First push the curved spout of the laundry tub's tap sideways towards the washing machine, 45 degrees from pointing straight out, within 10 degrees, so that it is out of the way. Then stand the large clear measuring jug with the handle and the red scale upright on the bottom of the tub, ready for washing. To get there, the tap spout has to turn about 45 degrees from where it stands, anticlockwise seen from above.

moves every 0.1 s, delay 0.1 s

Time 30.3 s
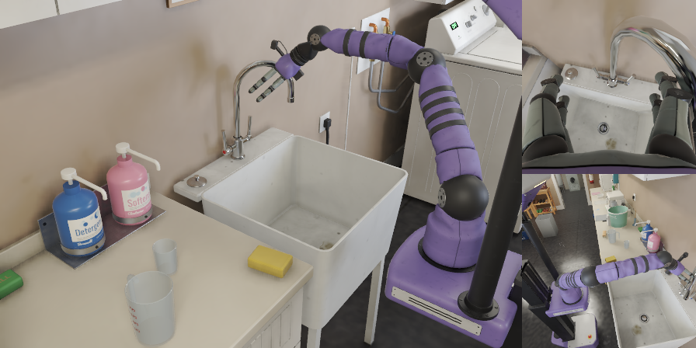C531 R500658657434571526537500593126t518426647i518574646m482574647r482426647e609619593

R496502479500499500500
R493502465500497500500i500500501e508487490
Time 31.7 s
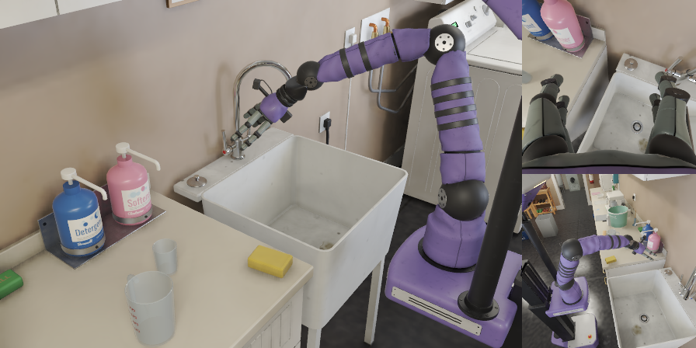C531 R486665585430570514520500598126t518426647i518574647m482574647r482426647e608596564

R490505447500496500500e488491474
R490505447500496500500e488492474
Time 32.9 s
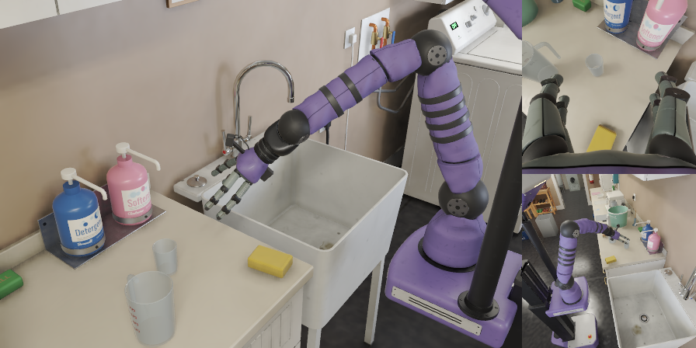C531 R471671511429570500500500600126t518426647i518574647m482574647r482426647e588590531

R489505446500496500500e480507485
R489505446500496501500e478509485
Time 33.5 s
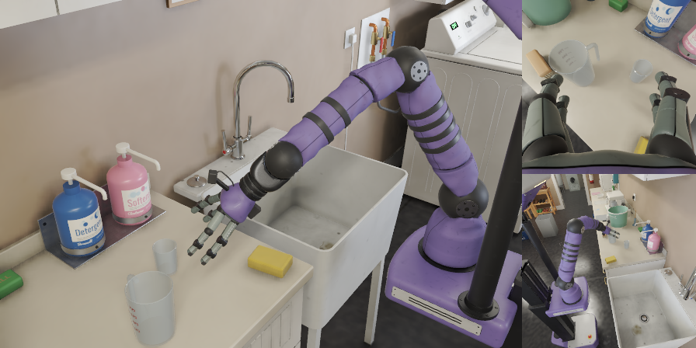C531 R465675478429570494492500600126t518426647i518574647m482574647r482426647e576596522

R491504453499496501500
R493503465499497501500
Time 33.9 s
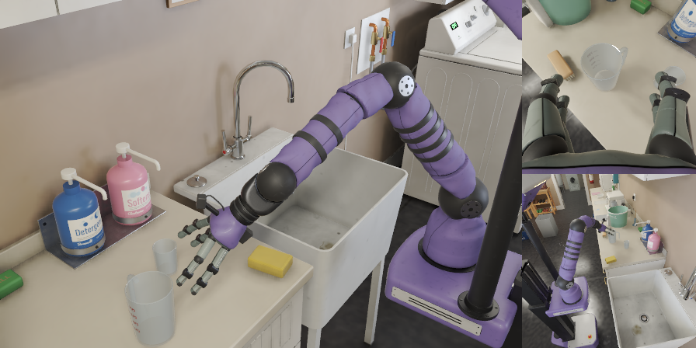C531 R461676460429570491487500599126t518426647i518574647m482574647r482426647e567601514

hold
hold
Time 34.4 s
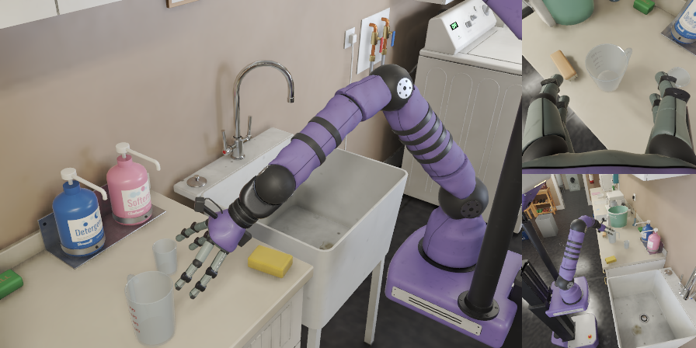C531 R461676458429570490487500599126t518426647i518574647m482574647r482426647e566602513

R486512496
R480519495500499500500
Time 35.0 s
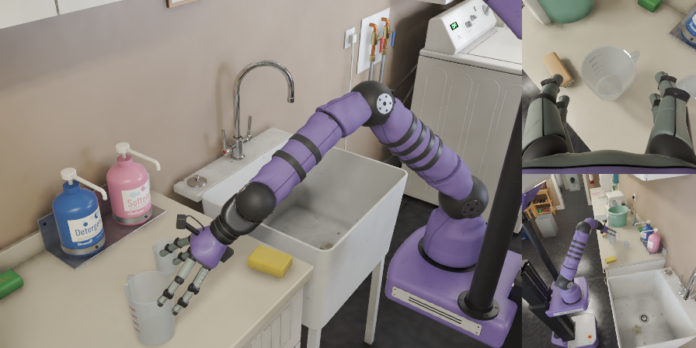C531 R450687456430570490486500599126t518426647i518574647m482574647r482426647e554614510

R483516497e486518494
R485514498e488516496
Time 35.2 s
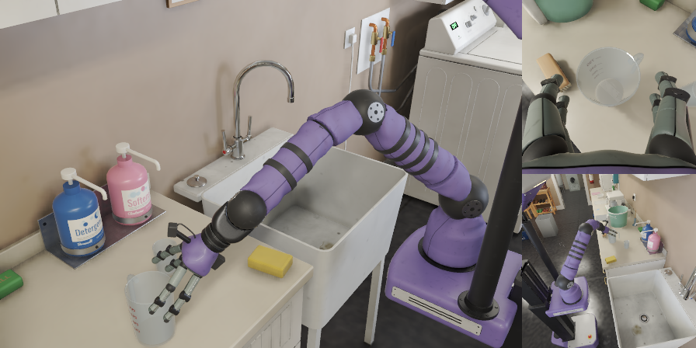C531 R446691455430570490486500599126t518426647i518574647m482574647r482426647e550618509

R489511499
R494505499
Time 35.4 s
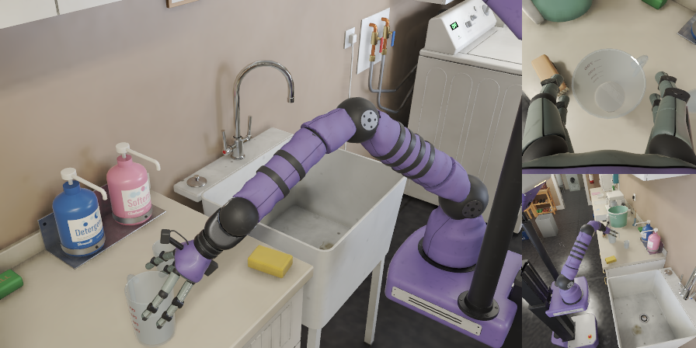C531 R443694454430570490486500599126t518426647i518574647m482574647r482426647e549620508

hold
hold
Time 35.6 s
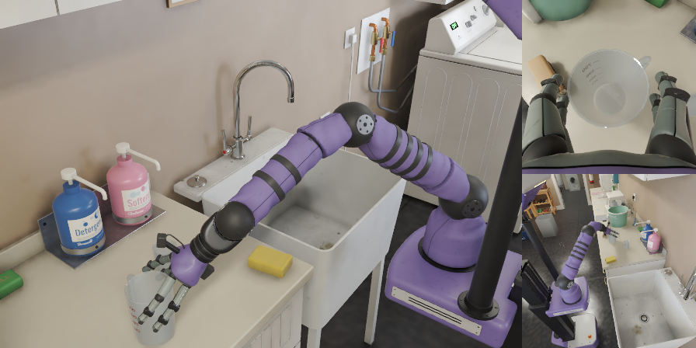C531 R441695454429570490486500599126t518426647i518574647m482574647r482426647e548622508

hold
Rt500503500i500497500m500497500r500503500
Rt500505500i500495500m500495500r500505500
Rt500505500
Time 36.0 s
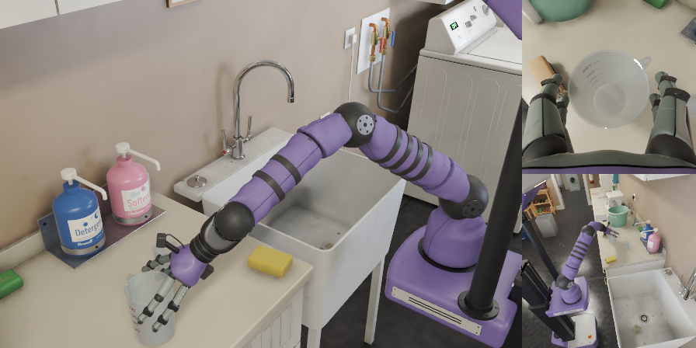C531 R442695454429570490486500599126t518428647i518572647m482572647r482428647e548622508

R500500500t500504500i500496500m500496500r500504500
Rt500503500i500496500m500496500r500504500
Rt500503500i500496500m500496500r500504500
Rt500503500i500496500m500496500r500504500
Rt500503500i500497500m500496500r500504500
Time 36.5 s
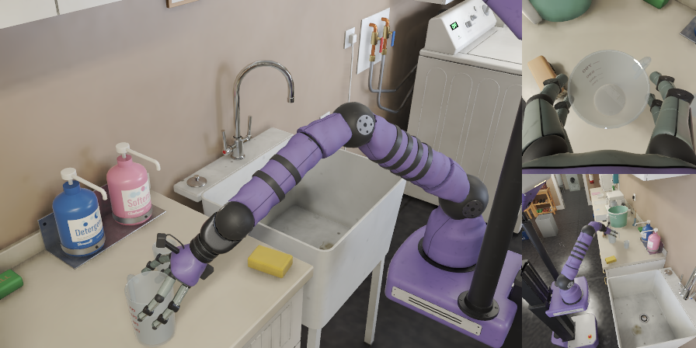C531 R441695454429570490486500599114t518435647i518565647m482564647r482436647e548622508

Rt500503500i500497500m500496500r500504500
Rt500503500i500497500m500496500r500504500
Rt500503500i500497500m500496500r500504500
Rt500503500i500497500m500496500r500504500
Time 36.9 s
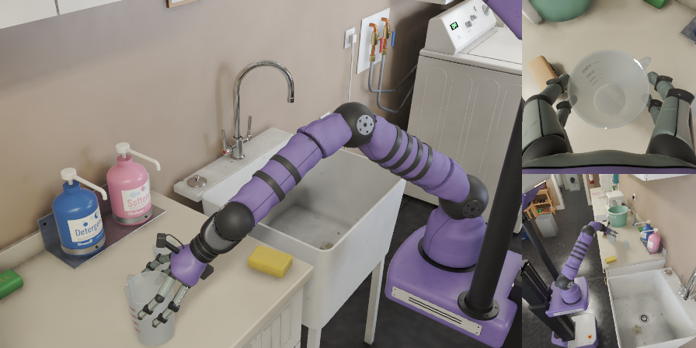C531 R441695454429570490486500599106t518439647i518561647m482560647r482440647e548622508

Rt500503500i500497500m500496500r500504500
Rt500503500i500497500m500496500r500504500
Rt500503500i500497500m500496500r500504500
Rt500503500i500497500m500496500r500504500
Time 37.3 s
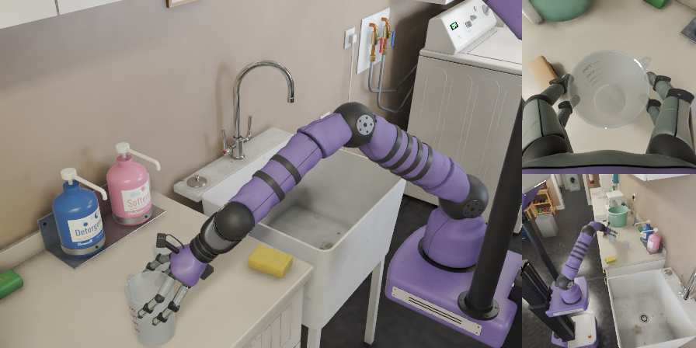C531 R441695454429570490486500599100t518442647i518558647m482555647r482445647e548622508

Rt500503500i500497500m500496500r500504500
Rt500503500i500497500m500496500r500504500
Rt500503500i500496500m500501500r500499500
Rt500504500
Rt500499500i500496500
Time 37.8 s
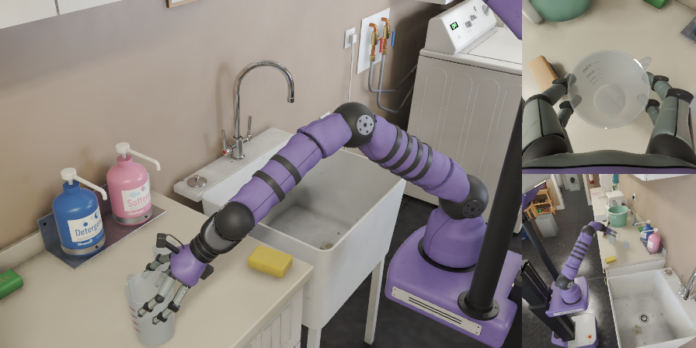C531 R441695454429570490486500599092t518446647i518554647m482554647r482446647e548622508

Rt500503500i500495500m500493500r500507500
Rt500511500i500484500m500482500r500518500
Rt500519499i500474499m500472498r500528498
R501498500t500520499i500473498m500472498r500528498
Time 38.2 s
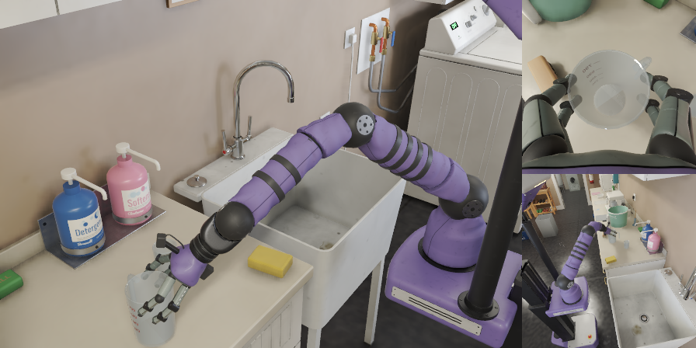C531 R441695454429570490486500599090t518447647i518552647m482552647r482448647e548622508

R501493501i500473499m500472498
R501486503t500518500
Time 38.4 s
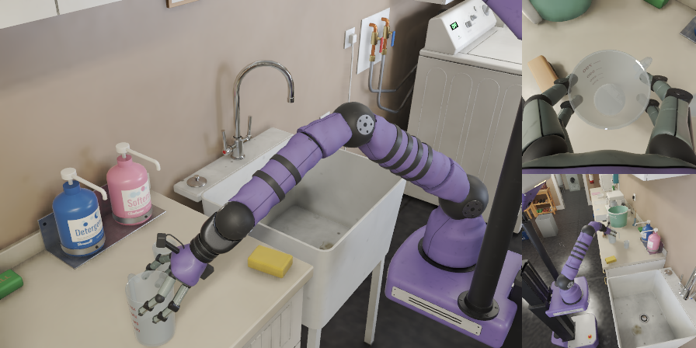C531 R442695454429570490486500599088t519448646i518552647m482552647r482449647e548622508

R502479506
R504476509
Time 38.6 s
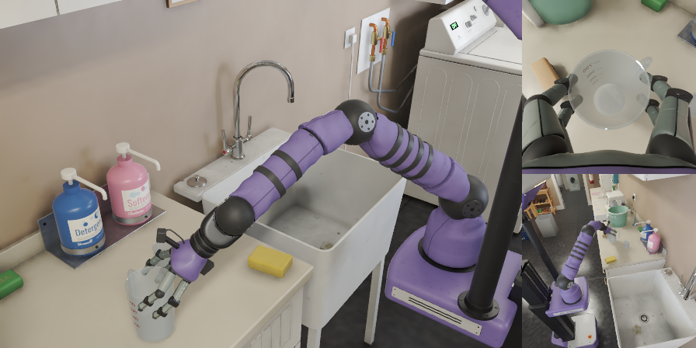C531 R442691455429570490486500599088t519448646i518552647m482552647r482449647e548620509

R504480508
R503487506
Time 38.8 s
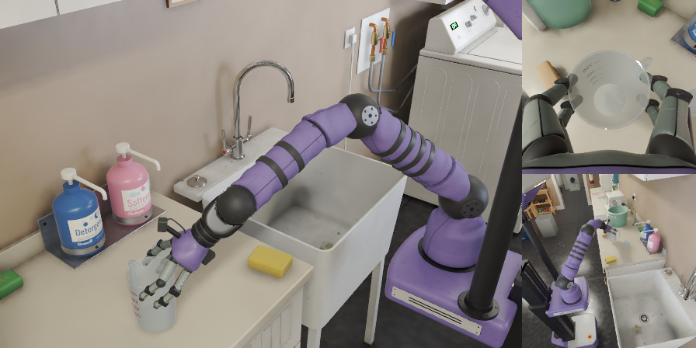C531 R443686457429570490486500599088t519448647i518552647m482552647r482449647e550618511

R501494504
hold
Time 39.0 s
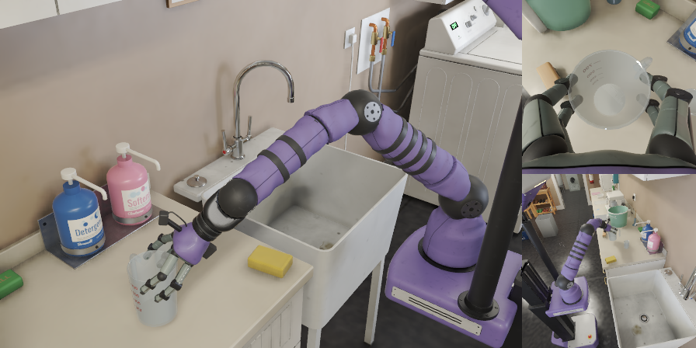C531 R443684458429570490486500599088t519448647i518552647m482552647r482449647e551616512

hold
hold
R504496508500502500500
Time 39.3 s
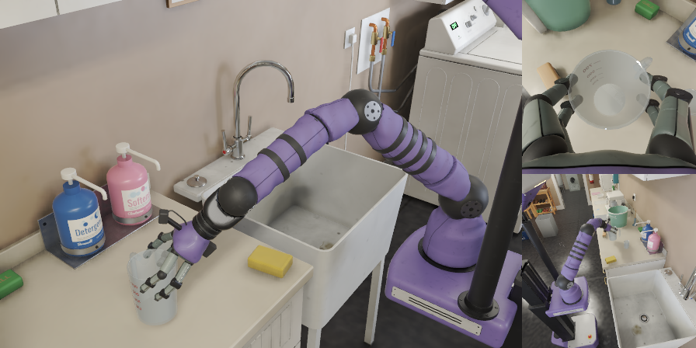C531 R443684458429570490486500599088t519448647i518552647m482552647r482449647e552616512

R509491518500504500500
R514484530500506500500
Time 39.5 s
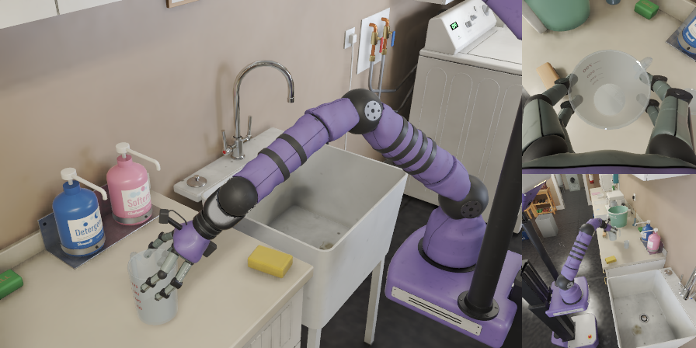C531 R444683460429570491487500599088t519448647i518552647m482552647r482449647e552615513

R518480539500507500500e523476517
R520478544500508500500e527475519
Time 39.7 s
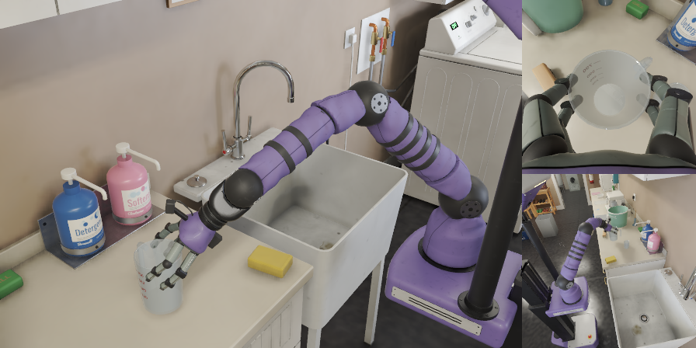C531 R447679468429570495493500600088t519448647i518552647m482552647r482449647e559608517

R521479546500509500500e529476516
R521481546500510500500e529478513
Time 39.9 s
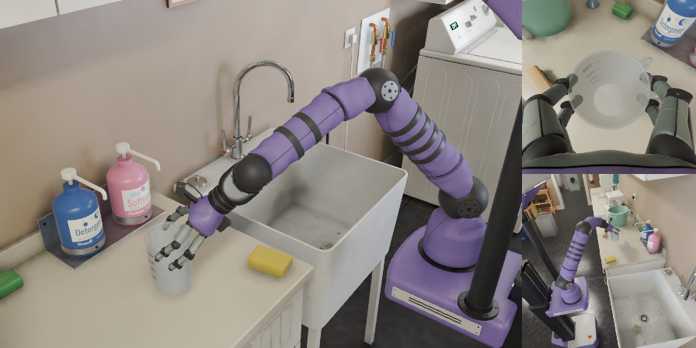C531 R452674479428570499499500600088t519448647i518552647m482552647r482449647e566602521

R522483547501510500500e529480512
R522487548501510499500e529483511
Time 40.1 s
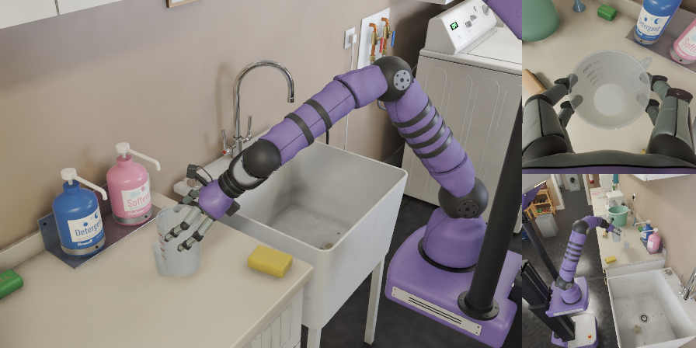C531 R455671486428569503505501600088t519448647i518552647m482552647r482449647e569600522

R522490548500510499500
R522493549500510500500
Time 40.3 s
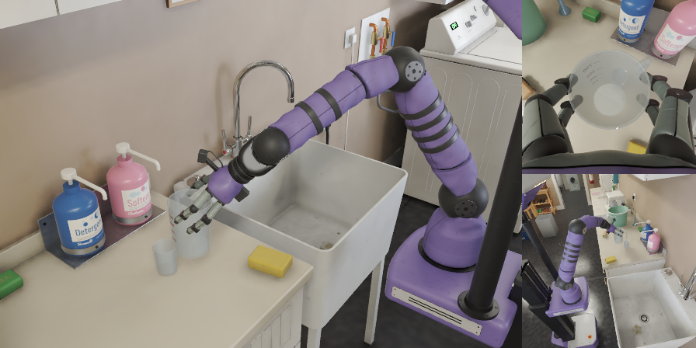C531 R461668500429570510514500599088t519448647i518552647m482552647r482449647e579594526

R522496550500510500500
R522498549500510499500
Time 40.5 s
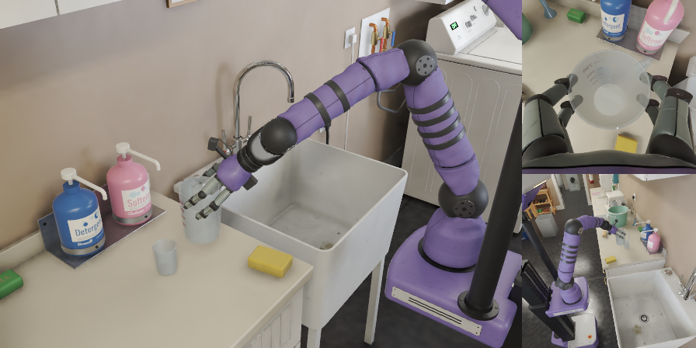C531 R465667508429570514520500598088t519448647i518552647m482552647r482449647e582593526

R522499549500510499500
R523499549501510500500
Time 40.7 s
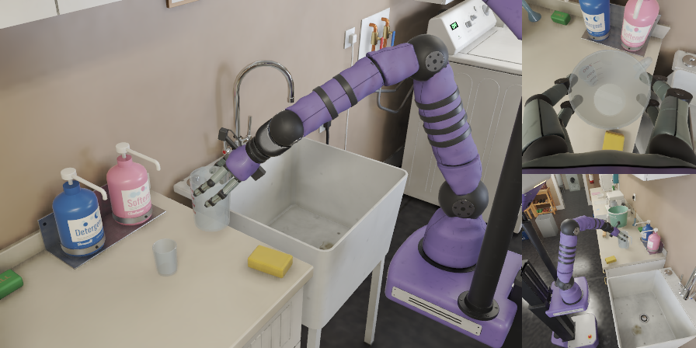C531 R470666520431570519527500596088t519448647i518552647m482552647r482449647e587590527

R523500550501510500500
R522502549500510500500
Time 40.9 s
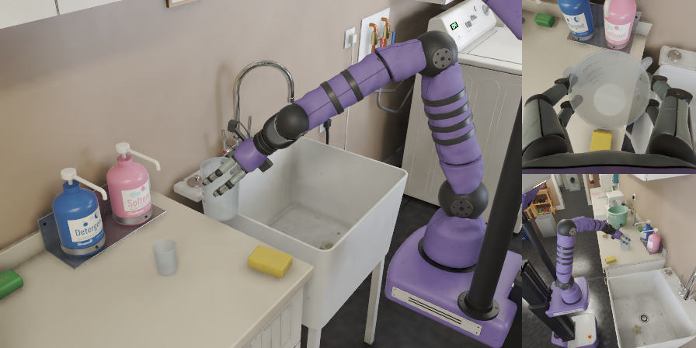C531 R476666533433570526536500593088t519448647i518552647m482552647r482449647e594588528

R521504550500510500500
R521508549500509499500
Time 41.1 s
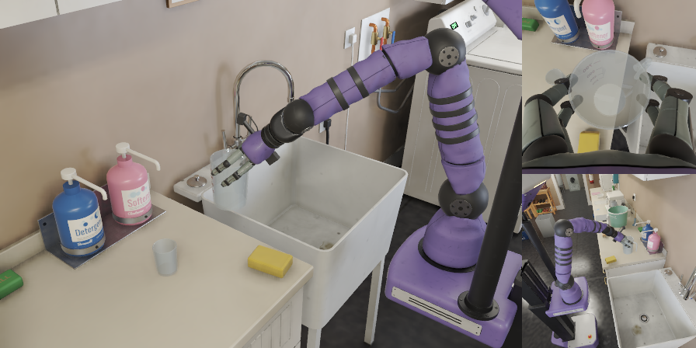C531 R480667542434570529541500591088t519448647i518552647m482552647r482449647e596587528

R520511549500509499500
R519516548501510500500
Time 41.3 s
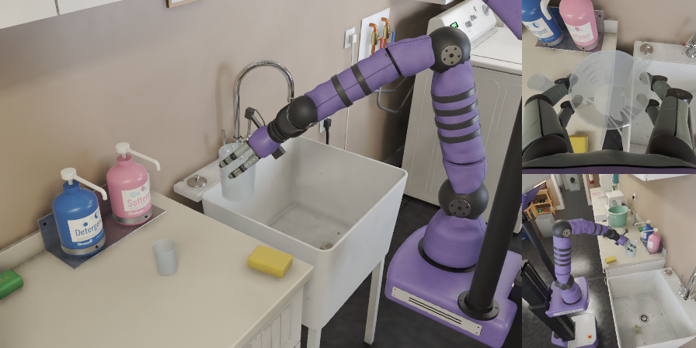C531 R484669553437570534547500588088t519448647i518552647m482552647r482449647e598587529

R517520544501509500500
R512518532500506500500
